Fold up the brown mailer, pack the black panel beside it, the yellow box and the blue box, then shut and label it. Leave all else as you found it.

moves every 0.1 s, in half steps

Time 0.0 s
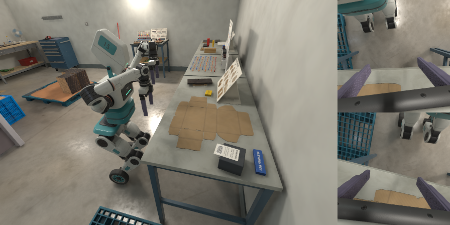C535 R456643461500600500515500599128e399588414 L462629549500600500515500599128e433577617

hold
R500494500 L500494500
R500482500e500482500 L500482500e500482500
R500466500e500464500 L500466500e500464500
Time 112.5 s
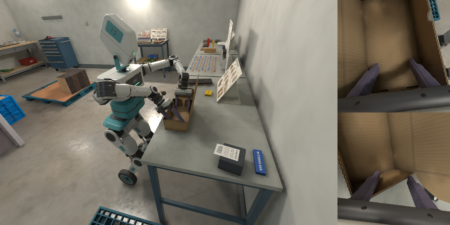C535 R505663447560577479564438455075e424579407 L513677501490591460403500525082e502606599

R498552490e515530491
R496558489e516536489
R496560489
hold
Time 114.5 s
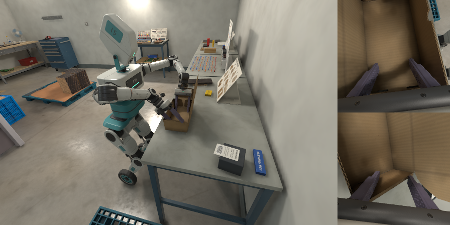C535 R505664447564573478560434456077e425583405 L513677501490591460403500525082e502606599

hold
R495534491
R497514492
R500502491501500518500
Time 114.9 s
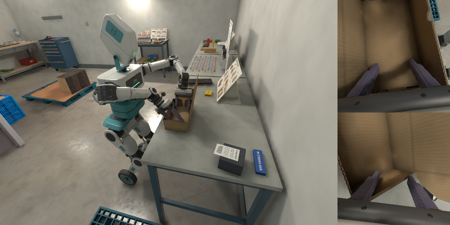C535 R505664447561576479563437454076e424582405 L513677501490591460403500525082e502606599

R501494492494500513500
R502492494480498511500 L503554503
R506494496467500510510
R506502501467502510500
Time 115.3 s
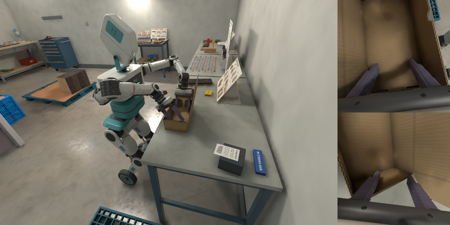C535 R505662447555578470568437462074e429578412 L513677500490591460403500525082e502606599

R505506498473502508500e543480558
R503518497482500505500
R502528494
R500534496499500502490
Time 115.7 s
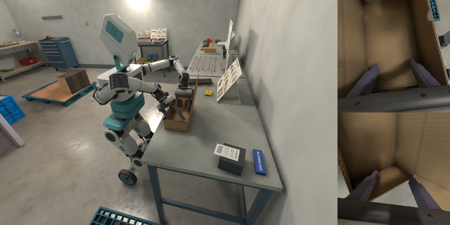C535 R505664448553575459570435471084e436576420 L513677500490591460403500525082e502606599

R500536496
R498544495
R497552497
R488558497
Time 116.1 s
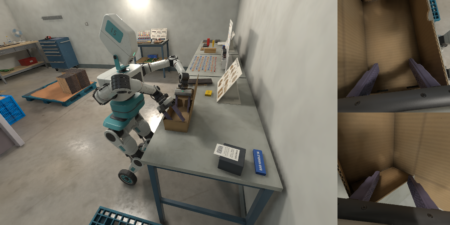C535 R506664448557570457565429472077e438578421 L513677500490591460403500525082e502606599

hold
hold
R487556499506498520507
hold
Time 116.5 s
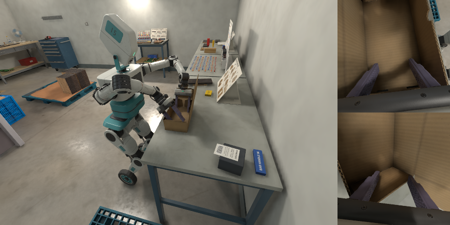C535 R506665448559568456564428473077e438578421 L513677500490591460403500525082e502606599

hold
hold
hold
hold
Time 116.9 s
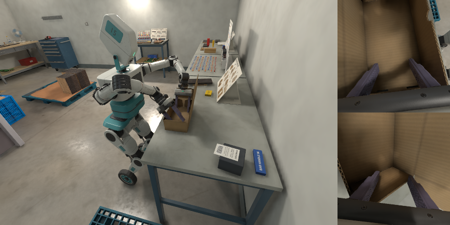C535 R506665448559568456564428473078e438578421 L513677500490591460403500525082e502606599

hold
R490534498508500521510 L501526507507500499460
R494514499508498521506 L503498508507500499460
R498494499 L502460516504500500460
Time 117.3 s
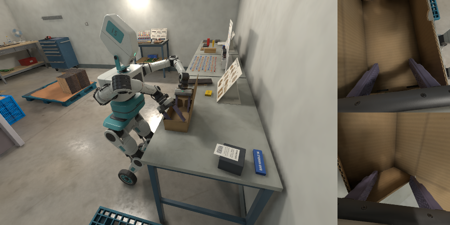C535 R506665448555572458568432472088e437578420 L513677501490592462403500525082e502606599

R503478503505500509500 L500422520
R505470513510500502500 L499404528503500499460e484456521
R508476523515500500500 L499402532502500501460e482454523
R508488527518500499500 L501404538500500500460
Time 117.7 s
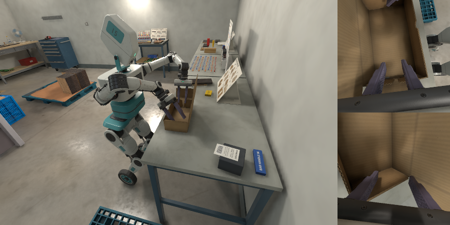C535 R507659450553576463569436468084e434576419 L513657507490592462403500525042e498597604

R507496529522498499500 L504410541499498502460
R504504521522494505500e484508478 L501434538500490511460
R499508513519490511500 L501460533498480519479
R498508510519488512500 L501476533499474523500
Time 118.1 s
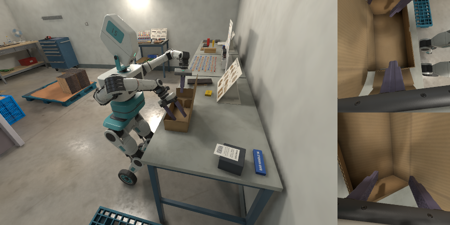C535 R508659455551583478573444461084e430577414 L514642515487591460402493517000e494594611

R498510510518488514500 L503480534499472523500
R498510510518488514500 L504482537497472523500
R498510510518488514500 L503484538497472523500
R496510509518490514500 L504484537497472523500
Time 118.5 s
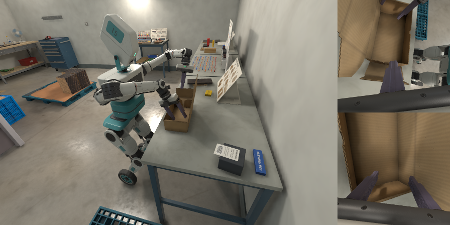C535 R507661457543590494582458462084e428582409 L514637524481587454403476495000e491596618

R496510509520490515500 L504484537497472523500
R497510507518488514500 L505488535497474523500
R497510507518488514500 L505492533499474523500
R496510509518488514500 L505496528499472523500
